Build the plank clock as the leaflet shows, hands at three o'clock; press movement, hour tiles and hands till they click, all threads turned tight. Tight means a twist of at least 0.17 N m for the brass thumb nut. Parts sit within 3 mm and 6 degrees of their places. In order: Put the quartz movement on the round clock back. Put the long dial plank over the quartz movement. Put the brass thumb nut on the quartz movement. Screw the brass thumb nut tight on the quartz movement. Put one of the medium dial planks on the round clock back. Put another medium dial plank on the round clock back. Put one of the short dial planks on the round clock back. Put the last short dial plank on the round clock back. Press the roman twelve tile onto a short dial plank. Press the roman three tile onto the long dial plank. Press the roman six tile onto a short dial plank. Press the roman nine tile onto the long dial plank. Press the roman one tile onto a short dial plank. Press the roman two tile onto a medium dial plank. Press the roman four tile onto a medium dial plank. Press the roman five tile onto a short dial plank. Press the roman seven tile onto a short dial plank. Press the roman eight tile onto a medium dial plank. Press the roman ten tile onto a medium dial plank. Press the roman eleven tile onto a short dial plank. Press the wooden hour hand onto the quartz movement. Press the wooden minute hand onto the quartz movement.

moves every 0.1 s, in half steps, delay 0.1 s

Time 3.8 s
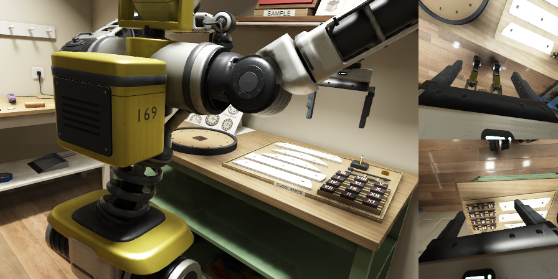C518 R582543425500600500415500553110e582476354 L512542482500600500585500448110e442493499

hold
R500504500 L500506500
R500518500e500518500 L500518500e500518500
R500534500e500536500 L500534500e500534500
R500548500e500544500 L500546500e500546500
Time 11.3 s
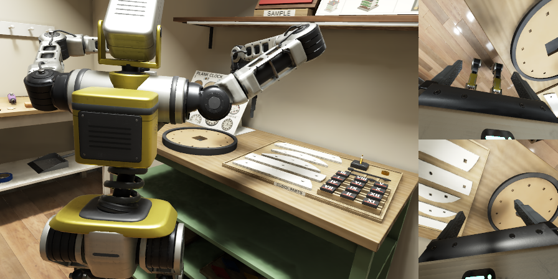C518 R533564521501600501400501508110e568498459 L440563535500600500600500500110e372515512

R541496490503524496500
R545496487503528496500
R550498485503530496500
R553500482505534497500
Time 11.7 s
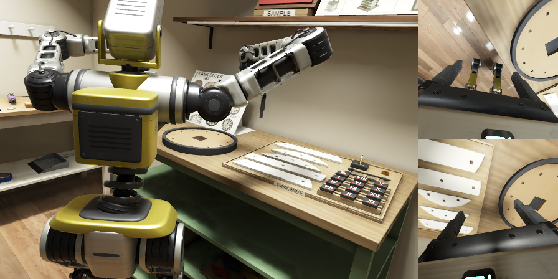C518 R544563518504600503405503531110e572501452 L440563535500600500600500500110e372515512

R553502480504538499500
R552506476502540498500
R549510477502540498500e517534465
R545516476502540500500e520546469
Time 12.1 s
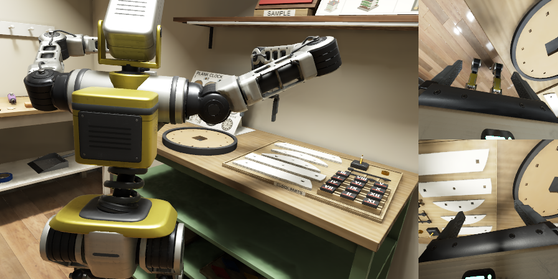C518 R554564514505600504416502554110e575508443 L440563535500600500600500500110e372515512

R541520478502540500500e520550473
R535524478500540500500e518550479
R528526483500538500500e517552487
R521528488500536500500e516554493
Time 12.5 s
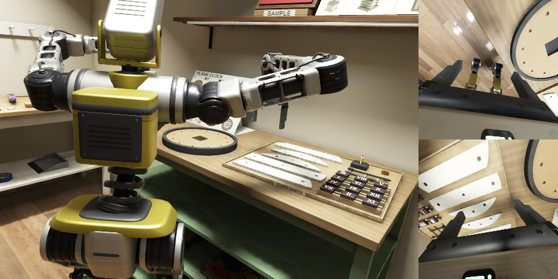C518 R562569509505600504436501576110e579519438 L440563535500600500600500500110e372515512

R516528493498536500500e514554501
R509528496498534500500e513554509
R504526501498530498500e511552514
R501524506499526496500e508542522
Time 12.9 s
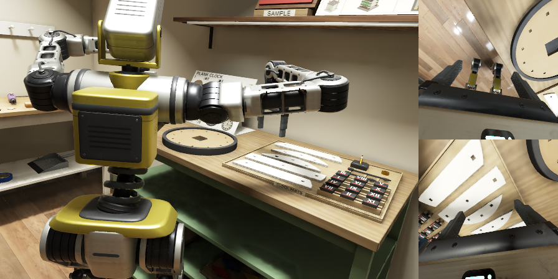C518 R564575509506600502457501590110e582530440 L441563535500600500600500500110e372515512

R498520510499524496500e508540524
R495516513501524494500e505534527
R493510517502522492500e504524531
R493508517502518490500e504518533
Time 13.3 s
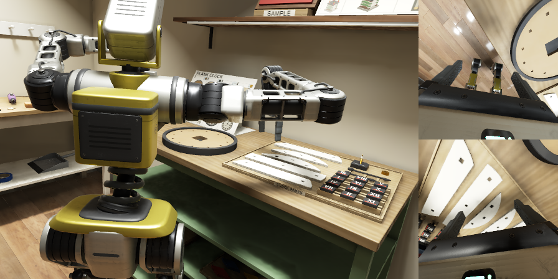C518 R563579511511599500474503596110e583537445 L440563535500600500600500500110e372515512

R495502517502516488500e500516533
R495500517502516488500
R495498517504514489500
R497496516504512491500
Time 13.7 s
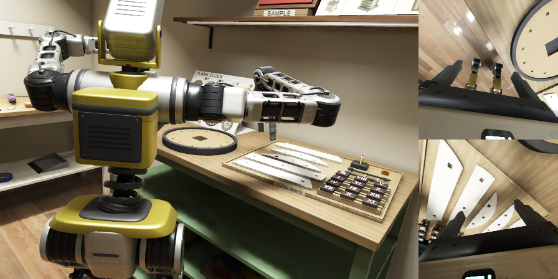C518 R562579515520598500485503599110e583540452 L440563535500600500600500500110e372515512

R497492514504510491500e499502524
R498492512504510491500e498494520 Le500496500
R498494510504508493500e499496514
R500496508503506495500e498498512
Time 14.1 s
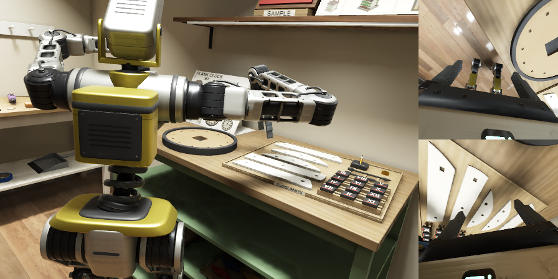C518 R561577518526597502493500600110e583540456 L440564535500600500600500500110e372514513

R499498504e498498508 Le500498498
R500498502500502498500
hold
hold
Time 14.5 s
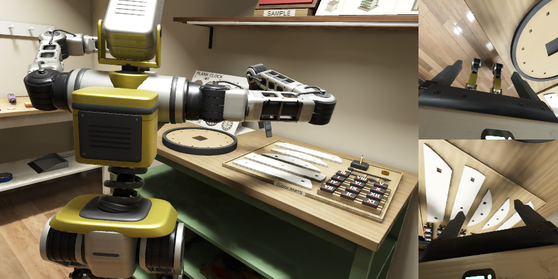C518 R561577518528596501495500600110e582540457 L440563535500600500600500500110e372514512

hold
R511506498500500500460 L489500496
R525512497500500500460 L473500491
R550520494500500500460 L452500482
R573524490500498500464 L433500477
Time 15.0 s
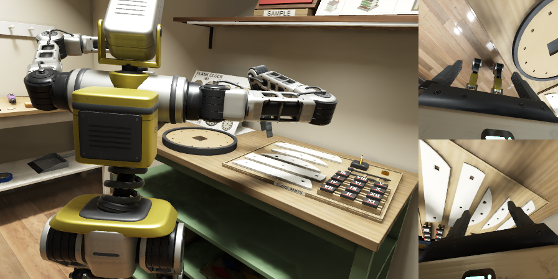C518 R565579518528596501495500600070e583540453 L437563533500600500600500500110e367515510

R592524488 L424500473
R600520487 L422500472
R605514486e501500464 L429500476
R607510486e502504470 L441500480
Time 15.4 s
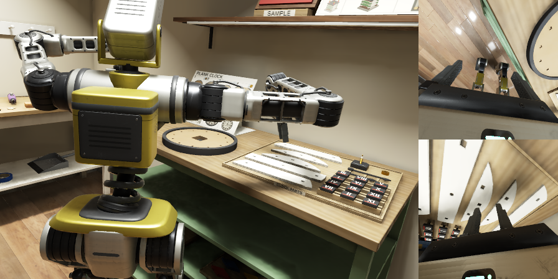C518 R588584515527596501494500600034e583539443 L419564527500600500600500500110e352518502

R606506488 L460498486
R606504488 L477498491
R604502488 L491500496
R605500486
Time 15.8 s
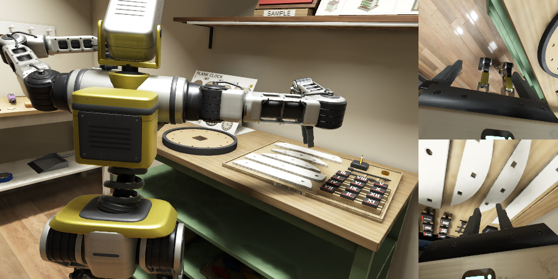C518 R608585513527596501494500600034e583539441 L413563525500600500600500500110e347519498

R606500488
R606500488
R602500490
R596498490
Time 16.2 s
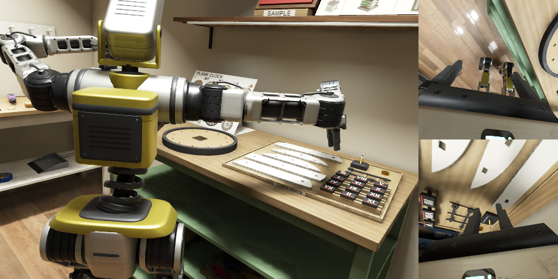C518 R631585510527596501494500600034e583540446 L413563525500600500600500500110e347519498

R581498494
R562500496
R543500498
R524500501
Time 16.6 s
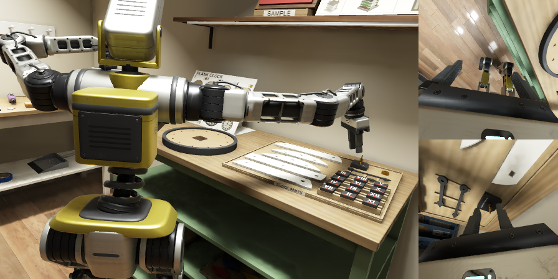C518 R648585508527596501494500600034e583541456 L413563525500600500600500500110e347519498

R510498502
R504498501
hold
hold
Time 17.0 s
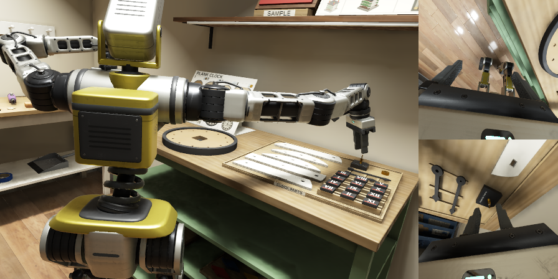C518 R650585508527596502494500600034e582541458 L413563525500600500600500500110e347519498

hold
hold
R502510500
R505518503
R509528504
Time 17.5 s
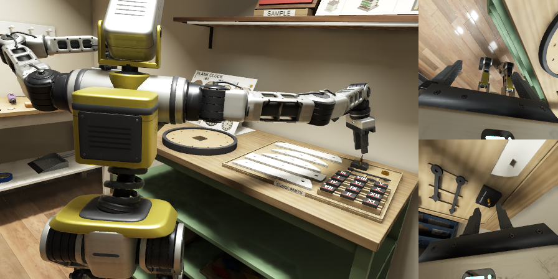C518 R650586508528596502494500600034e582541458 L413563525500600500600500500110e347519498

R511536504
R512538502
R510534502
R508526500
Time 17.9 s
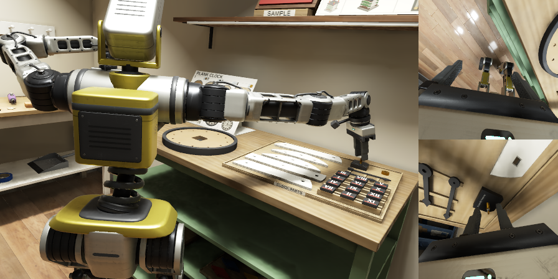C518 R652594509527596502494500600034e582543462 L413563525500600500600500500110e347519498

R504516499
R502506500
hold
hold
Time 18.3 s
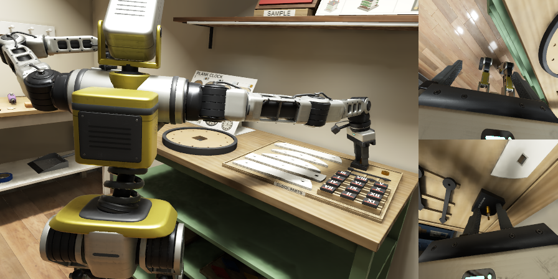C518 R653596509528596502494500600034e581543463 L413563525500600500600500500110e347519498

R500502500500500500466
hold
hold
L500500500
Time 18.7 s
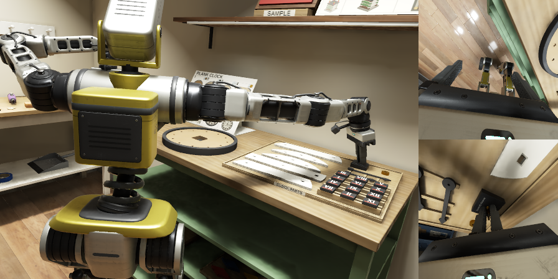C518 R653596509528596502494500600006e581543463 L413563525500600500600500500110e347519498

hold
hold
R500488500
R498472502
R487446506
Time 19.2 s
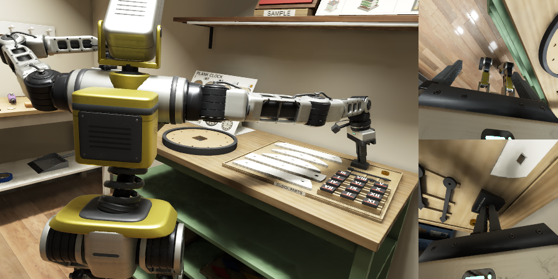C518 R652592509527596502494500600006e581543463 L413563525500600500600500500110e347519498

R469430510500502500500
R441442519
R413468526
R398488529500502500500
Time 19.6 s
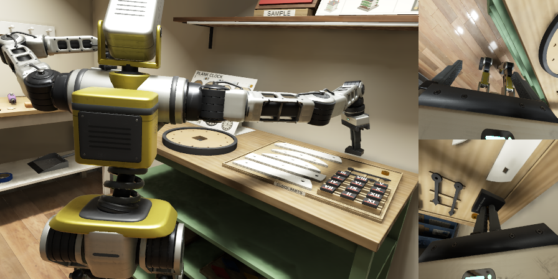C518 R641582513528596501495500600006e583540455 L413563525500600500600500500110e347519498

R396498530
R394502532
R394502532500502502500
R394502532
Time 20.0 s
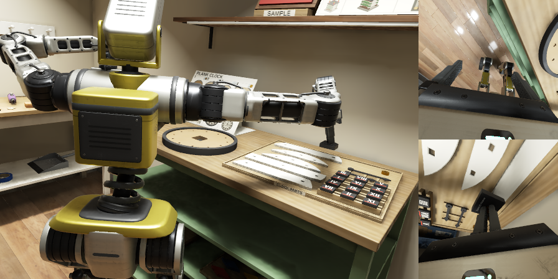C518 R616581520529596501496500600006e583540450 L413563525500600500600500500110e347519498

R393502534
R393502534500502502500
R393502534
R394502532500502502500e497500538 Le502500500
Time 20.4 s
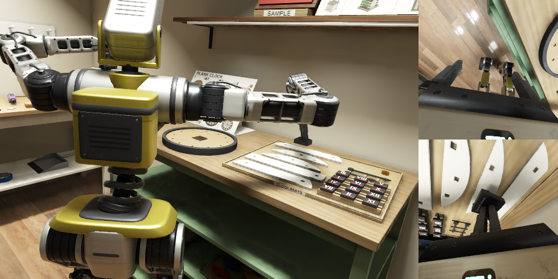C518 R596582526529596501497500600006e583541454 L413563525500600500600500500110e347519498

R396500532
R396498532
R394502532500502502500
R396500532
